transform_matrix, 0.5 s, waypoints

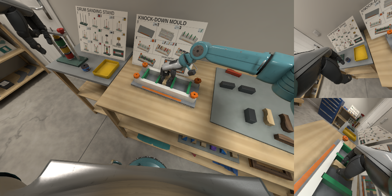R 575 -72 884, -5 5 -100, 39 92 3, 5, tips 15 33 124, 15 60 126, 7 45 64. L 466 363 1125, 1 0 -100, -97 -25 -1, 26, tips 15 -18 124, 15 -76 125, 6 -43 74. Base. Camera 164 5 1291, 57 4 -82, 7 -100 0
right matrix: -0.920 0.389 -0.049 0.575 0.387 0.921 0.051 -0.072 0.065 0.028 -0.997 0.884; gripper: 0.005; thumb: 0.015 0.033 0.124; index: 0.015 0.060 0.126; middle: 0.007 0.045 0.064
left matrix: 0.246 -0.969 0.007 0.466 -0.969 -0.246 0.002 0.363 0.000 -0.008 -1.000 1.125; gripper: 0.026; thumb: 0.015 -0.018 0.124; index: 0.015 -0.076 0.125; middle: 0.006 -0.043 0.074
base: 0.000 0.000 0.000

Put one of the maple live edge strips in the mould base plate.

right matrix: -0.922 0.386 0.028 0.572 0.387 0.922 0.025 -0.071 -0.016 0.034 -0.999 0.862; gripper: 0.000; thumb: 0.016 0.047 0.119; index: 0.019 0.045 0.121
left middle: 0.006 -0.043 0.073
